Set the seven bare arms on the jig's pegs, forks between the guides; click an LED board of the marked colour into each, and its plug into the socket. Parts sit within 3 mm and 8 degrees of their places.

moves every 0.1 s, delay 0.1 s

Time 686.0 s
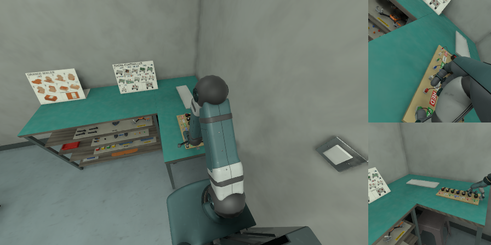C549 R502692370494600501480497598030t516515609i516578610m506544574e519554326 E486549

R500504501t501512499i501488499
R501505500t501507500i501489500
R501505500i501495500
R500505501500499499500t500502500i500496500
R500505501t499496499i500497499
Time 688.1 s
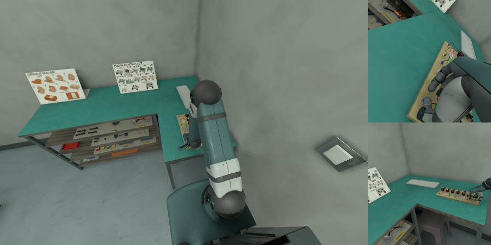C549 R503700371497600502476497597005t517532607i518562608m507544574e518561333 E486549

R508508502500503500500
R508506502
R506503501
R503501501500501500500
hold
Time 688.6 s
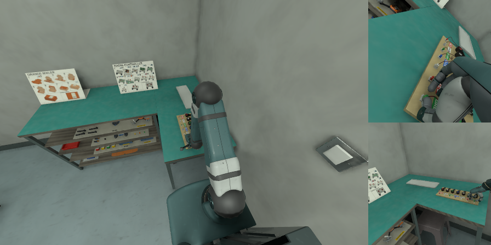C549 R507703372497600502480497598005t517532607i518562608m507544574e519564336 E486549

R500500500
Rt500505500i500495500
hold
Ri500495500
Ri501495500
Ri501495500
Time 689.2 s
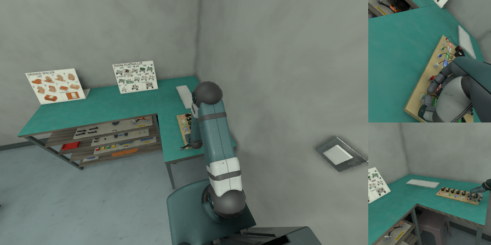C549 R507703372497600502480497598000t517537607i518557608m507544574e520564336 E486549

Rt500501499i501495499
Rt500498499i500499499
Rt501503498i501495498m500500499
Rt501504498i501496498m500500498
Rt501505498i501495498m500500497
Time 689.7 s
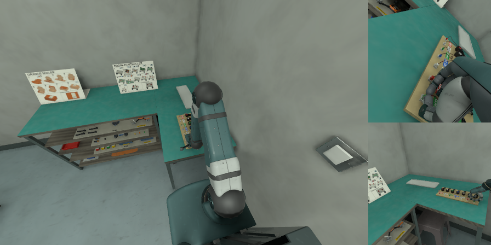C549 R507703372497600502480497598000t518537606i520551607m507544574e520564336 E486549

Rt500505498i500496498
Ri500495498m500500498
Rt500506497
Rt500507497i501494497m500500499
Rt501508496i502493496
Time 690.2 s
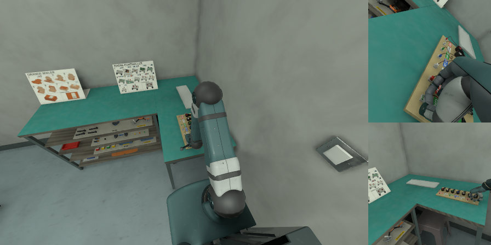C549 R507703372497600502480497598000t518539606i519550607m507544570e520564336 E486549

Rt501509496m500500499
Rt501509495i502492495
Rt501510495
R501501500t501510494i502491494m500500499
R501505500t501511494i502490493
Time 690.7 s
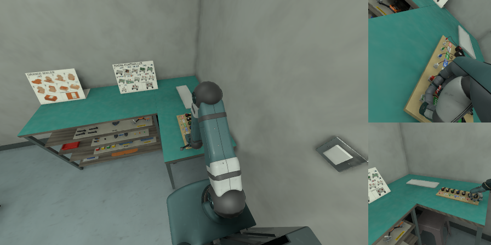C549 R507703372497600502480497598000t518540606i519550607m507544569e520564336 E486549

R501508499
R501510498t501512493i502489493m500500499
R501511498
Rt501512494
R501510498t501513494i502488494m500500499
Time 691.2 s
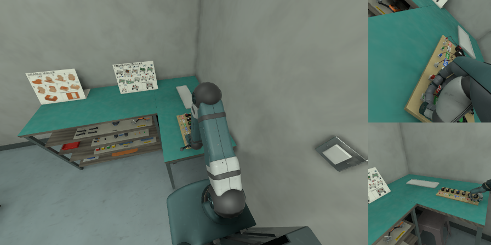C549 R507705372497600503480496598000t518540605i520549606m507544568e519565337 E486549

hold
Rt501514493i502488493
R501508499t501512494i502489494
R501504499t500505498i500497498m500500502
R500500500t500496501i499508501m500498504
R500499500t499492503i498513502m500498505
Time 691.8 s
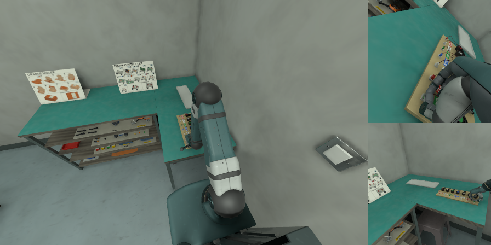C549 R507704372497600502480497598000t518540604i520551606m507543569e520565336 E486549

R500498501t500490503i498513502
R500497500t500491503m499500502
R497497500500499500500t500496501i500502501
R492496498500498500500t500500499m500501501
R490487498500497500500i500499500m500501501
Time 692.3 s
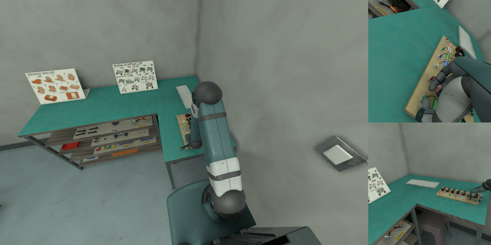C549 R506703372497600502479498598007t518530607i518563608m506542573e519564335 E486549

R492471498m500501501
R505460504500501500500t500501500m500501501
R526458513500506499500
R543460521500510499500
R550461522499512499500
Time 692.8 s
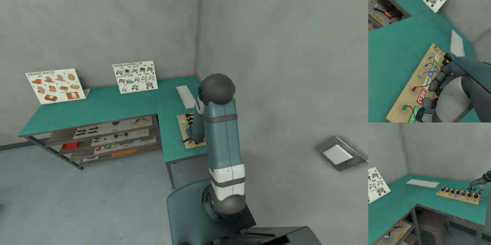C549 R513684376498600502485497599006t518532607i518563608m506543574e526548321 E486549

R547466518499511499500
R539474513500509499500
R527483508500506499500
R514492504
hold
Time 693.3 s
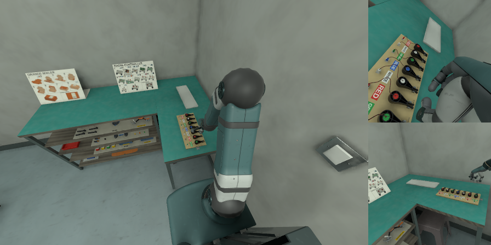C549 R529672382499600502498498600006t518532607i518563608m506543574e534542312 E486549

hold
hold
hold
R501500500
hold
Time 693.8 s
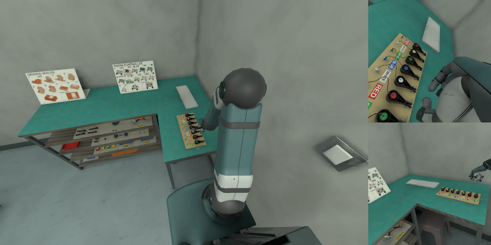C549 R529672382500600502498498600006t518532607i518563608m506543574e535542312 E486549

hold
hold
hold
hold
hold
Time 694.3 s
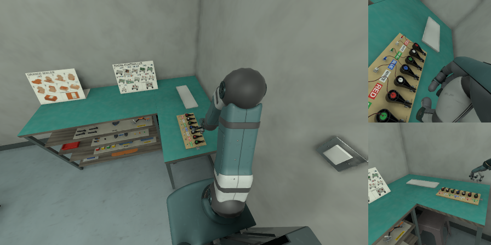C549 R530672382500600502498498600006t518532607i518563608m506543574e535542312 E486549

done
